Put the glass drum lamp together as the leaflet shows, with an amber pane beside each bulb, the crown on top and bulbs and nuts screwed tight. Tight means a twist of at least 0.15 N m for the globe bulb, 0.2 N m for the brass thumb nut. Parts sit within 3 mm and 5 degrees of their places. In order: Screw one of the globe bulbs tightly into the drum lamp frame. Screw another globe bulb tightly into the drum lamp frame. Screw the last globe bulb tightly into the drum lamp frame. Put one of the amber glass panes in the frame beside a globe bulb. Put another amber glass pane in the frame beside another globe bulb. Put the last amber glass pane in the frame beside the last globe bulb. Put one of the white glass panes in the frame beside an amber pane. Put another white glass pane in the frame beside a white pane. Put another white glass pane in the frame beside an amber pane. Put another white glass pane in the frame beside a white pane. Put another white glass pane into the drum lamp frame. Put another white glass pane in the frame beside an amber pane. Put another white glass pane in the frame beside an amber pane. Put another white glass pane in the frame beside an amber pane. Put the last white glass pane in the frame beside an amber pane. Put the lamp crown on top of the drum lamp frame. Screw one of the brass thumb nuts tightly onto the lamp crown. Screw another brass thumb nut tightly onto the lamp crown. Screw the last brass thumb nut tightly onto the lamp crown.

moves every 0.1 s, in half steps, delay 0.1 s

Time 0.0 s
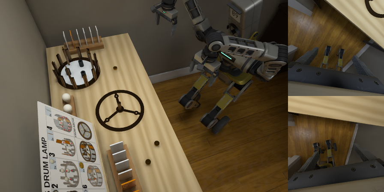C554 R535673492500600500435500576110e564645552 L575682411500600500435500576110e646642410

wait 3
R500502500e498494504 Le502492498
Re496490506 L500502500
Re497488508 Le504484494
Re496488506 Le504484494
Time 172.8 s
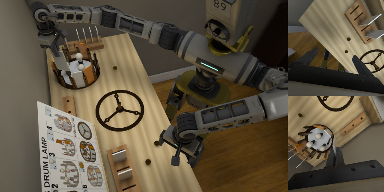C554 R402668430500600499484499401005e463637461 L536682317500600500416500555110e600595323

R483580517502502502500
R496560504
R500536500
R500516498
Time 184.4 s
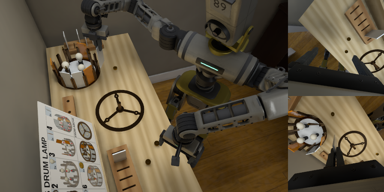C554 R448669444501600499598499479005e489639496 L536682317500600500416500555110e600595323

R426546584500496502500e521466509
R446566560e510490505
R470574534502498502500e504506504
R487560515e502504502
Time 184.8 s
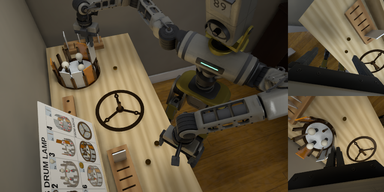C554 R435679459501600499598499481005e494631499 L536682317500600500416500555110e600595323

R496540504
R500520502
hold
hold
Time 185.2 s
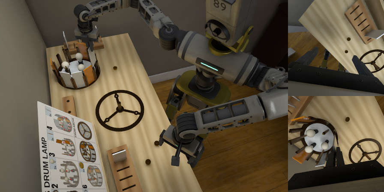C554 R434687460500600500598500482005e494632499 L536682317500600500416500555110e600595323

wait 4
R502510500
R502522502498502500500
R502526502
R502526502
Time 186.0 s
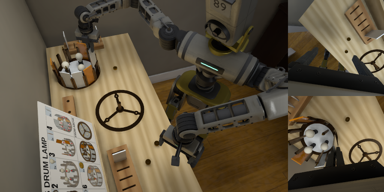C554 R434689460500600500598500481005e495632499 L536682317500600500416500555110e600595323

R500528500
R500532500
R500546500
R500560500
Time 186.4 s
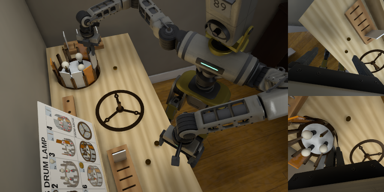C554 R434696461500600499598500481005e495632499 L536682317500600500416500555110e600595323

R500560500e492512497
R500552500
R500538498500500502500
R500526500
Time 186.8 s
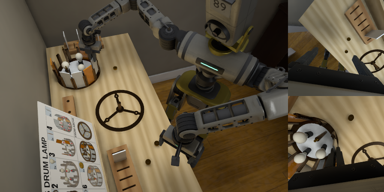C554 R434708461500600499598500481005e493634498 L536682317500600500416500555110e600595323

R500518500
R500516500
hold
R500502500
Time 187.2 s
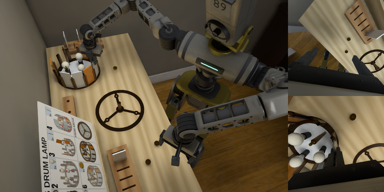C554 R434713461499600499598500481005e492634498 L536682317500600500416500555110e600595323

hold
hold
R500500500500500500510
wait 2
R500496500
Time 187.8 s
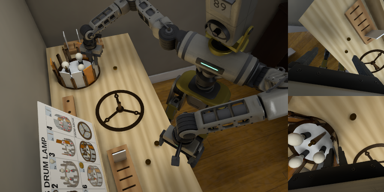C554 R434713461499600499598500481015e492634498 L536682317500600500416500555110e600595323

R500480500
R500462498
R503444490500502500500
R510436473500506500507e506496504
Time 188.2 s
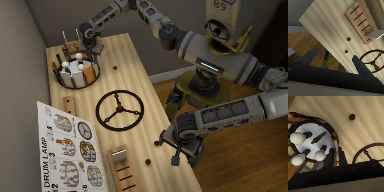C554 R434709460499600499598501481015e493634498 L536682317500600500416500555110e600595323

R522456438500514500500e492502495
R531484405500520498500e471510482
R538502389500522498500
R538504387500524500500
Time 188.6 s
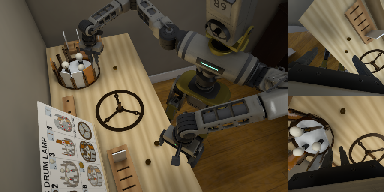C554 R438700448500600499596500472022e491634497 L536682317500600500416500555110e600595323

R540502387500526500500
R540502387500526498500
R540502387500524498500
R540502387500524500500
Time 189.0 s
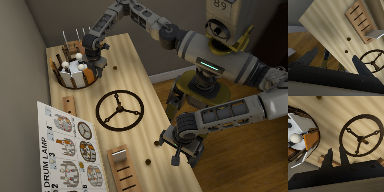C554 R447700423500600500589500455022e479637487 L536682317500600500416500555110e600595323

R540502387500524500500
R540502385500526500500
R538502385500526500500
R540502387498526500500
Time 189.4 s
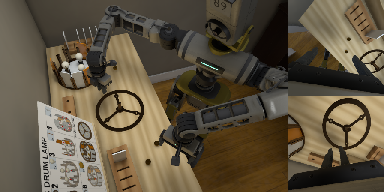C554 R455701399500600500579500439022e466644470 L536682317500600500416500555110e600595323

R540502387498524500500
R540500387500524500500e478518387
R540502387500524500500
R540502387500524500500
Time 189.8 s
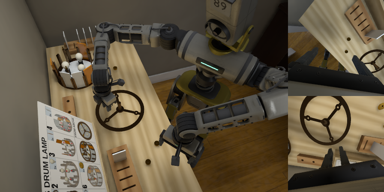C554 R464701374500600500567500426022e459650446 L536682317500600500416500555110e600595323

R540502387500524500500
R538500387498526500500
R538502389498524500500
R536502395498522500500
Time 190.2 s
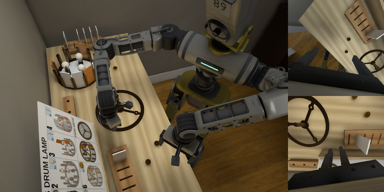C554 R472702349500600500552500414022e461652420 L536682317500600500416500555110e600595323

R531502409498520500500
R525500430500516500500
R517500453500510500500
R510500469498506500500
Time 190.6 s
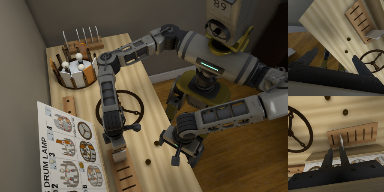C554 R479702329501600501538500408022e469653400 L536682317500600500416500555110e600595323

R503502484
hold
hold
hold
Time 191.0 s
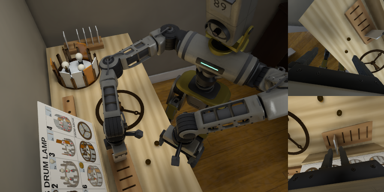C554 R481702325501600500536500407022e471653396 L536682317500600500416500555110e600595323

hold
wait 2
R500514500500500502500
R500532500500502502500
R500544500
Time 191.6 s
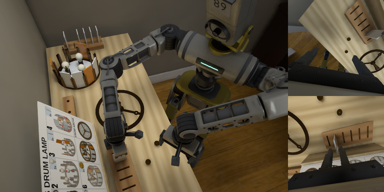C554 R480704325500600500536500407022e471653397 L536682317500600500416500555110e600595323

R500544500
R500534500
R500522500
R500510500
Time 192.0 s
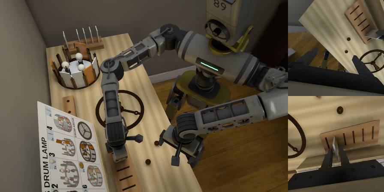C554 R480712325500600500535500406022e471657397 L536682317500600500416500555110e600595323

hold
hold
R500500500500500500478
hold
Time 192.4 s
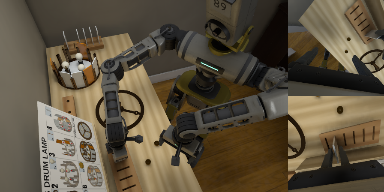C554 R480713325500600500535500406021e472658397 L536682317500600500416500555110e600595323

hold
hold
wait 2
R500482500
R500460502
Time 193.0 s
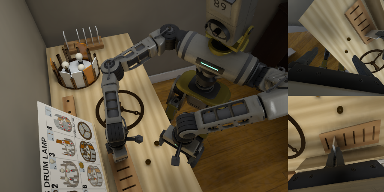C554 R480713325500600500535500406005e472658397 L536682317500600500416500555110e600595323

R497436508500498500500
R493422521500492500500
R483418547500482500500
R475422572500474500500
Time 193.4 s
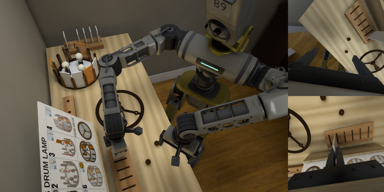C554 R480699328500600500539500408005e469652399 L536682317500600500416500555110e600595323

R468424587502470498500
R469426591502468498500
R469428593500466500500e472456584
R469432595500466500500e480452588
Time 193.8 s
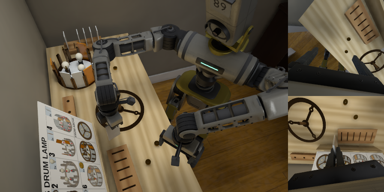C554 R473683347500600499559499419005e462646414 L536682317500600500416500555110e600595323

R467440601502466500500
R466454607502466500500
R464468611500466498500
R464484615502466498500
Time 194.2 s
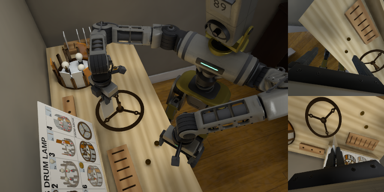C554 R466671369500600499577500436005e459639434 L536682317500600500416500555110e600595323

R466500617502466500500
R468512617500468500500
R466520617500470500500
R468522615502470500500
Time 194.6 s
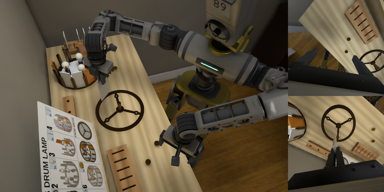C554 R459671394500600499590499457005e462640459 L536682317500600500416500555110e600595323

R468522615502470500500
R468522615500470500500
R468524615500468500500
R468522615502468500500
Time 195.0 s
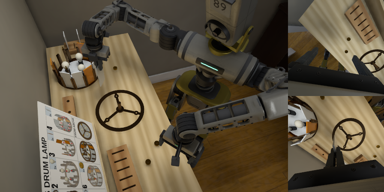C554 R452676419500600499598499479005e474641482 L536682317500600500416500555110e600595323

R466516615502470500500
R464508615500468502500
R464496615500468502500
R464482611500468500500e550472530
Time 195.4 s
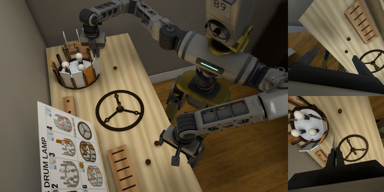C554 R445679444500600500600500502005e489639496 L536682317500600500416500555110e600595323

R464464607502470500500e537450517
R463456601502472500500e527448508
R463482593500472502500
R466520581500476502500
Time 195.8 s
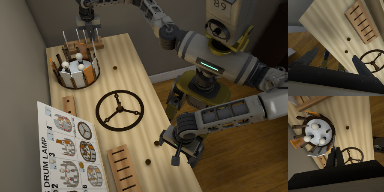C554 R437672467501600500597499523005e498631501 L536682317500600500416500555110e600595323

R478550552502484500500
R492564523502492500500
R498554504
R500534500
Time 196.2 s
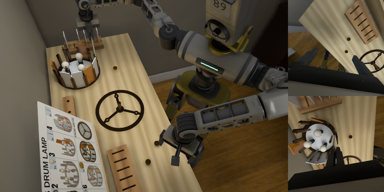C554 R433683477500600500594499533005e500631502 L536682317500600500416500555110e600595323

R500516498
R500504498
hold
hold
hold
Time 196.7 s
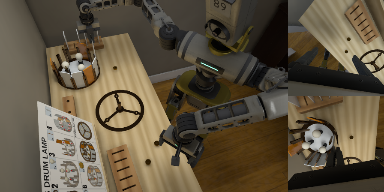C554 R433686477500600500594500533005e500632502 L536682317500600500416500555110e600595323

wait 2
R502512502498500500500
R502524504
R500528502
R500526500
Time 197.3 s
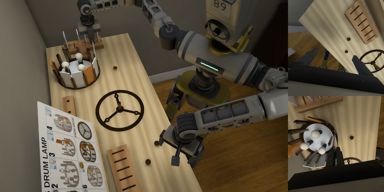C554 R433690477500600499594500533005e501632502 L536682317500600500416500555110e600595323

R500526498
R500530500e500514502
R500546500
R500560500
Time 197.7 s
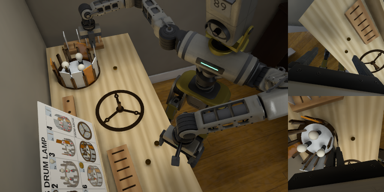C554 R433696477500600499594500533005e500634503 L536682317500600500416500555110e600595323

R500562500
R500552500
R500538500
R500526500
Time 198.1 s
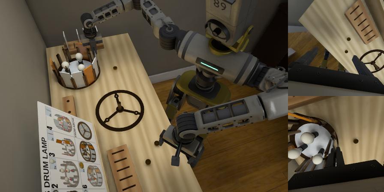C554 R433709477500600500594500533005e498636502 L536682317500600500416500555110e600595323

R500520500
R500516500
R500510500
hold
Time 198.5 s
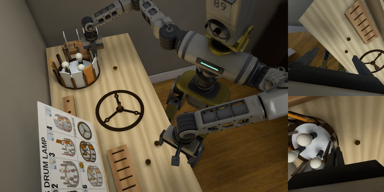C554 R433713477500600500594500533005e497636501 L536682317500600500416500555110e600595323

hold
R500502500500500500510
R500500500
hold
R500496500
